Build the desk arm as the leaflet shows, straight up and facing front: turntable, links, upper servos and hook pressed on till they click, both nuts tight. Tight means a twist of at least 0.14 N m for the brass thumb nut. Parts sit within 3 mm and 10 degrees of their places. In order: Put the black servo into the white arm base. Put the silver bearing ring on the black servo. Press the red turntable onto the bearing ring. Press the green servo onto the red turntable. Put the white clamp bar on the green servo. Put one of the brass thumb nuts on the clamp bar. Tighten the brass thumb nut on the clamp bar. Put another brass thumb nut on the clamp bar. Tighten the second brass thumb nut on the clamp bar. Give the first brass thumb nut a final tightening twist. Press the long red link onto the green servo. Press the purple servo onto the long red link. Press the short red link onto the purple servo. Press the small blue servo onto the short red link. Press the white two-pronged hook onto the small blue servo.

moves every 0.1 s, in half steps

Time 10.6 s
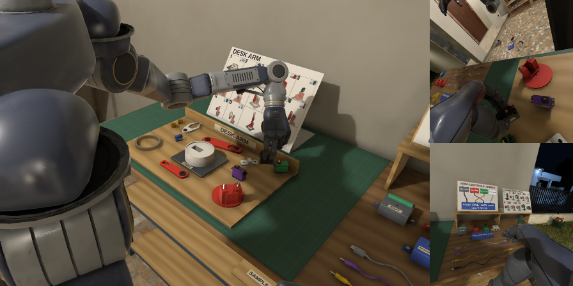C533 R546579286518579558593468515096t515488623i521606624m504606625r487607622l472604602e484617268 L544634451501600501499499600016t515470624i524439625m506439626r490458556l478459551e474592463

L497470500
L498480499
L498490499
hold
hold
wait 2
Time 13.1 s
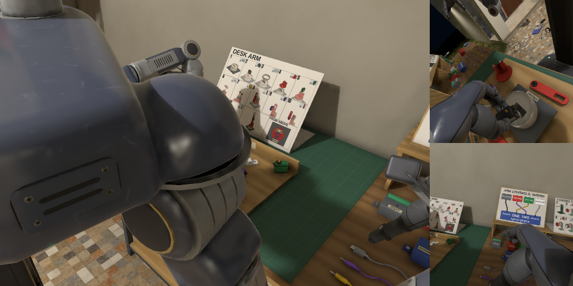C533 R570579338487579559574468559096t515488623i521606624m504606625r487607622l472604602e525617292 L487630480500600501450500587016t515470624i524439625m506439626r490458556l478459551e421591457

B504487575
B503488571
B502489567
B502490562
B502490555
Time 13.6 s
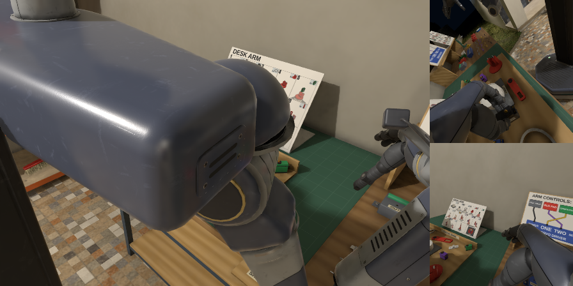C533 R572579369472579554555468577096t515488623i521606624m504606625r487607622l472604602e541617312 L454630483500600501429500570016t515470624i524439625m506439626r490458556l478459551e396591443

B502492547
B502494538
B502495528
B501496519
B500498509
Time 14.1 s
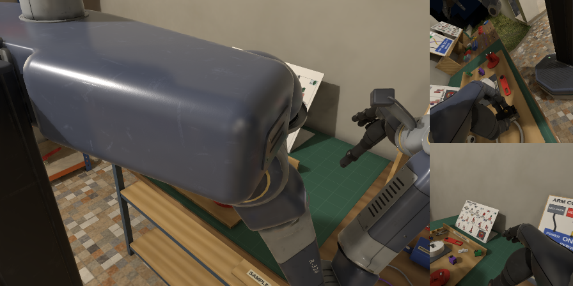C533 R570580384465579550545468583096t515488623i521606624m504606625r487607622l472604602e547617323 L437630481500600501420500560016t515470624i524439625m506439626r490458556l478459551e385591433

hold
hold
hold
hold
L515498497500488500500t502488497i500505499m499506497r500499499
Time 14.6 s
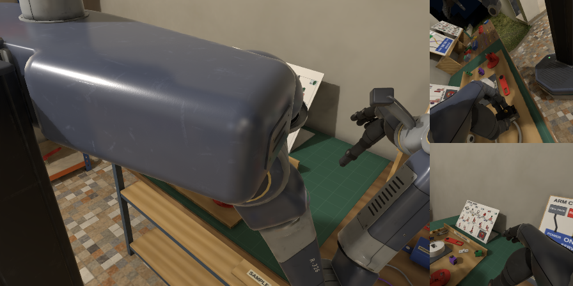C533 R570579384465579550545468583096t515488623i521606624m504606625r487607622l472604602e547617323 L437630481500600501420500559016t515470624i524439625m506439626r490458556l478459551e385591433

L532496493497474500500
L547494490496462502500
L562492489496452502500
L569492490496446502500
L569492490496446502500
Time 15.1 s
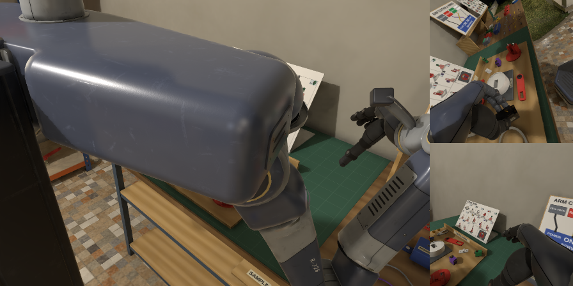C533 R570579384465579550545468583096t515488623i521606624m504606625r487607622l472604602e547617323 L451629479499600497403500525016t516470624i524439626m506439625r490457556l478459551e387597429

L569492490497446503500e512518492
L570492489496446505500e514512496
L570492489496446505500
L569492490496446505500
L567494489496446505500
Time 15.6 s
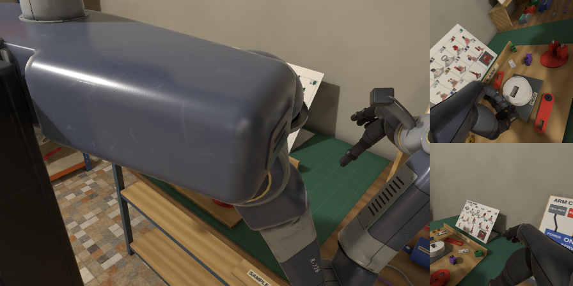C533 R570579384465579550545468583096t515488623i521606624m504606625r487607622l472604602e547617323 L471627477497600492404495474016t516470624i524439626m506439625r490457556l478459551e393601429

L567496489498446506500
L569500490498446506500
L566506490498448506500
L551518493498458506500t500488497i498506498m500505498
L532532493499472504500
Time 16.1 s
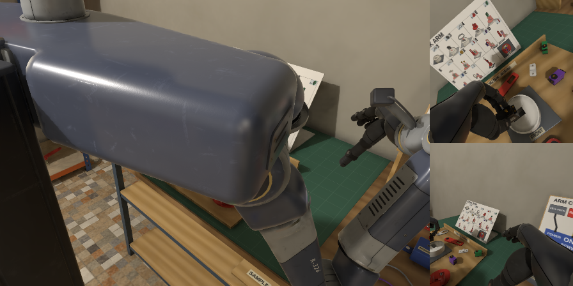C533 R570580384465579550545468583096t515488623i521606624m504606625r487607622l472604602e547617323 L489629475496599487427488433016t516470624i524439626m506439625r490457556l478459551e405601432

L514536496499486502500e511508496
L503530497e500506494
L496516499
L497504500501500498500
hold
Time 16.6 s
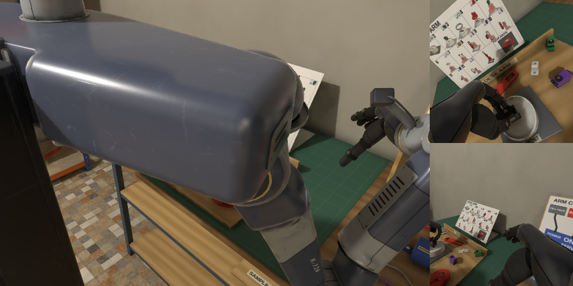C533 R570579384465579550545468583096t515488623i521606624m504606625r487607622l472604602e547617323 L491635474496599486432488428016t515470624i523439626m506439625r490457556l478459551e406603431

hold
hold
L497502497
L497508497498500499500
L500510497
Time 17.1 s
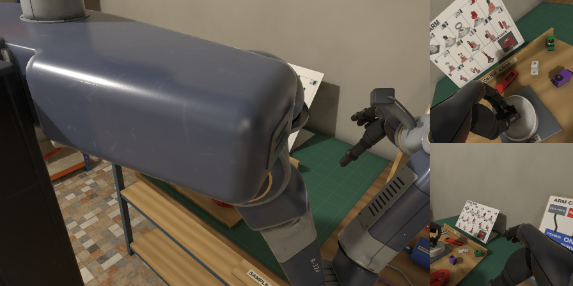C533 R570580384465579550545468583096t515488623i521606624m504606625r487607622l472604602e547617323 L491637474497599486432487428016t515470624i523439626m506439625r490457556l478459551e406603430

L500510497498500499500
L498510499498502499500
L497508500
L497504503
L498502506504500498500
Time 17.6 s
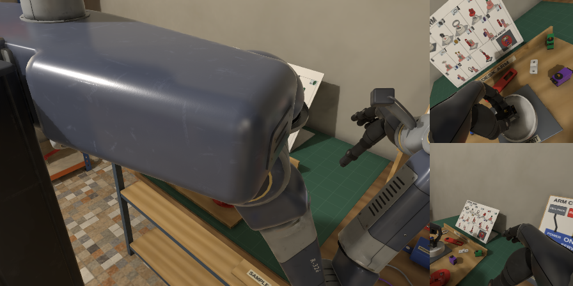C533 R570579384465579550545468583096t515488623i521606624m504606625r487607622l472604602e547617323 L491639475497599485431488429016t515470624i523439626m506439625r490457556l478459551e406604429

L497500500510500498500
L497500495515500497500
L496502492517500496500
L496502492514500496500
L498502493508500496500
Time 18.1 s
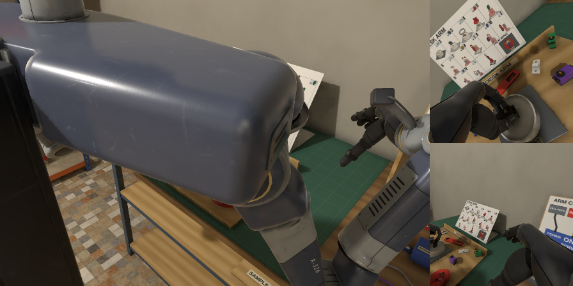C533 R570579384465579550545468583096t515488623i521606624m504606625r487607622l472604602e547617323 L490640474500600498431499428016t515470624i523439626m506439625r490457556l478459551e403608425

L498502496
L497504497
L498506499
L498508499
L500508497
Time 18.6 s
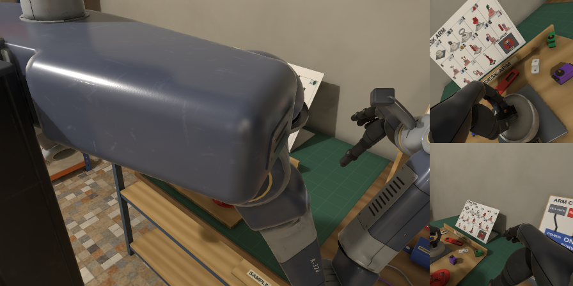C533 R570580384465579550545468583096t515488623i521606624m504606625r487607622l472604602e547617323 L491642474501600498431499428016t515470624i523439626m506439625r490457556l478459551e403609423

L498510499
L498510499
L497510497
L498508499
L498506499
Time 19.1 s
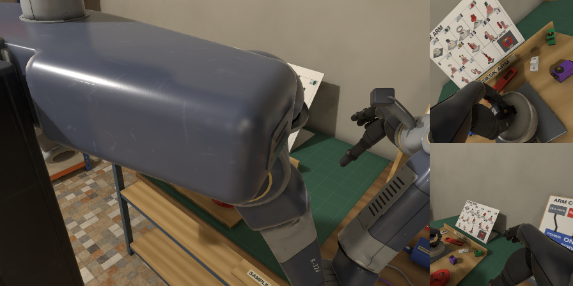C533 R570580384465579550545468583096t515488623i521606624m504606625r487607622l472604602e547617323 L491645474501600498431499428016t515470624i523439626m506439625r490457556l478459551e403610422

L498504499
L498502499
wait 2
Lt500492498i500504499m500503499
Lt500498500i500501500m500501500
Lt500501500i500499500m500499500
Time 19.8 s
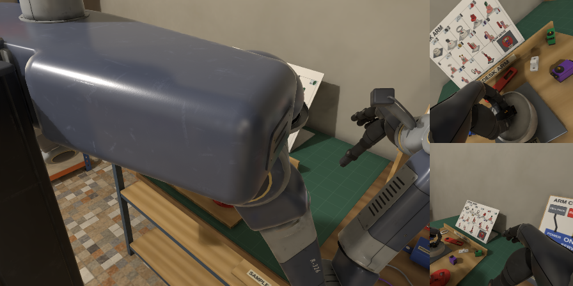C533 R570579384465579550545468583096t515488623i521606624m504606625r487607622l472604602e547617323 L491645474501600498431500428017t515471625i524439626m506439625r490457556l478459551e403610422

Lt500502500i500497500m500497500
Lt500503500i500496500m500496500
Lt500504500i500494500m500494500r500500501
Lt500506500i500492500m500493500r500501502l501502503
Lt501506500i500493500m500494500r500502506l501502505
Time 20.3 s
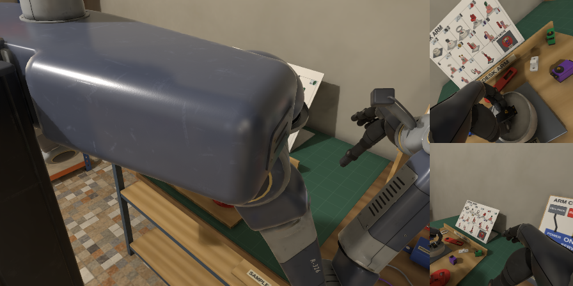C533 R570580384465579550545468583096t515488623i521606624m504606625r487607622l472604602e547617323 L491645474501600498431499428029t514475624i523432625m506432625r490458557l479460552e403610422

Li500495500m501495500r500501504l500501504
Lr500501506l500500502
Lr500501505l500500502
Lt500496500i500501500m499500500l501501504
L498498499t500491499i500503500m500503500r500500501l501500502
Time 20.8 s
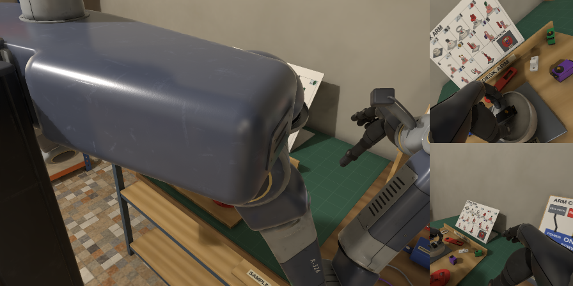C533 R570579384465579550545468583096t515488623i521606624m504606625r487607622l472604602e547617323 L491645474501600498431499428033t515477624i523429625m506429625r490460565l479461558e403610422

L498494499t501487498i500506499m500505499r500500497l500499498
L498488499t501489498i500506499m500506499l501500497
L498476499t499505501i500499501m500500501r500500502l500500502e498488514
L497466500t499508501i500497501m500498501r500500502l500500502
L498462499t499508501r500500502l500500502
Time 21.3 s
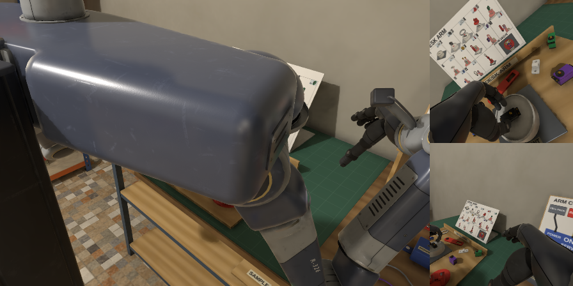C533 R570579384465579550545468583096t515488623i521606624m504606625r487607622l472604602e547617323 L490639474501600498431500428028t515474624i523432626m506432625r490460565l478461558e403609424

L498462499t500503500r500500501l500500501
L498476499
hold
L498498499
Ll501500501
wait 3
L497498500
hold
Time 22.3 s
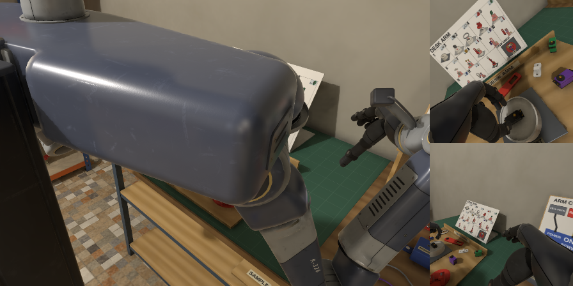C533 R570580384465579550545468583096t515488623i521606624m504606625r487607622l472604602e547617323 L490635474501600498431499428029t515476624i523431626m506431625r490460566l479461560e403607426

hold
L494500500i500499500m500499500
L477500509t500509500i500490500m500490500
L453502518502500501500t500517500i500482500m500482500
L425502533t500524500i500476500m500476500
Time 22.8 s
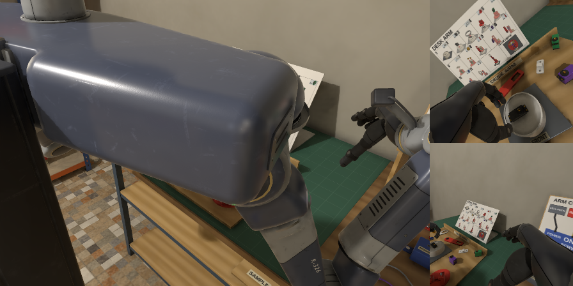C533 R570580384465579550545468583096t515488623i521606624m504606625r487607622l472604602e547617323 L485635476500600499431499428047t515484624i523422626m506422625r490460566l479461560e400608424

L404504542t500525500i500475499m500475500e450502479
L396504545t500521498m500480500e447498479
L396506545502498501500i500491499e453498478
L396506545i500496499e460496479
L400510544e465494483
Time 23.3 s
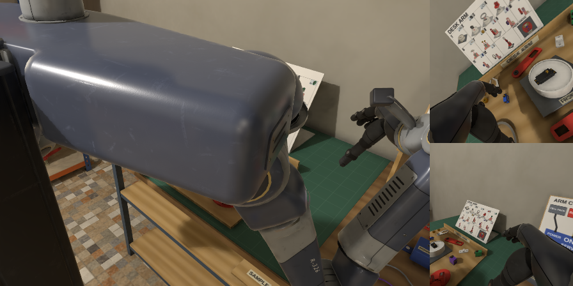C533 R570579384465579550545468583096t515488623i521606624m504606625r487607622l472604602e547617323 L458637489500600500431500427096t515512623i524395625m506394626r490460566l479461560e387608418

L416518537
L438526526i500499500
L467532514
L489532504
L498518499
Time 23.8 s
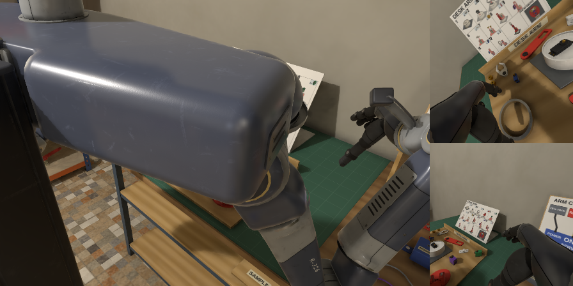C533 R570579384465579550545468583096t515488623i521606624m504606625r487607622l472604602e547617323 L444645496500600500431500427096t515512623i524394624m506394626r490460566l479461560e384609414

hold
hold
hold
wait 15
L500510497
L501522498503500500500
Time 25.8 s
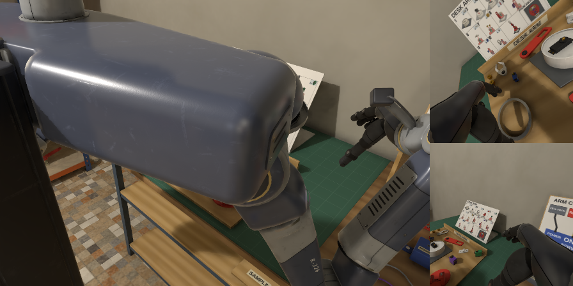C533 R570579384465579550545468583096t515488623i521606624m504606625r487607622l472604602e547617323 L444646495500600500431500427096t515512623i524394624m506394626r490460566l479461560e384609414

L501528498
L500530497
L500528497
L498524499
L498516499
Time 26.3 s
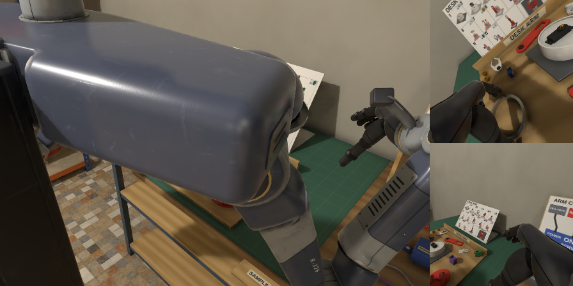C533 R570579384465579550545468583096t515488623i521606624m504606625r487607622l472604602e547617323 L444654495500600501431500427096t515512623i524394624m506394626r490460566l479461560e386612411

L500510497
hold
hold
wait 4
Lt500498501i500501500m500501500
Lt500489502i500505501m500505500
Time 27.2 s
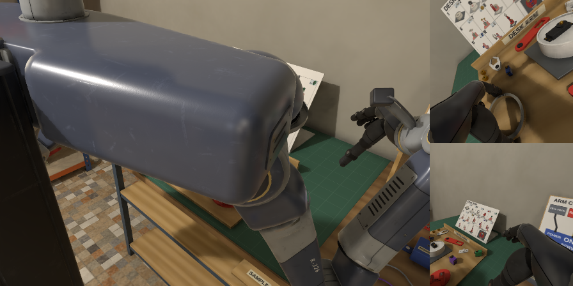C533 R570579384465579550545468583096t515488623i521606624m504606625r487607622l472604602e547617323 L444656495500600501431500427096t515512623i524395624m506394626r490460566l479461560e386612411

Lt500490502i500507501
Li500507501m500504500
Lt500501500i500506500m500504500
Li500500501m500504500
Li500499500m500504500
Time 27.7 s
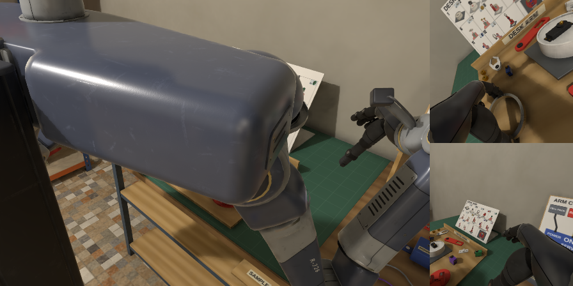C533 R570579384465579550545468583096t515488623i521606624m504606625r487607622l472604602e547617323 L444656495500600501431500427090t515506624i524402625m506401625r490460566l479461560e386612411

Lm500505500
Li500499500m500500499
Lt500492502i500501501m500502500r500500499l500500499
Lt500486502i500505501m500504500r500500497l500500497
Lt500484502i500507501m500507500
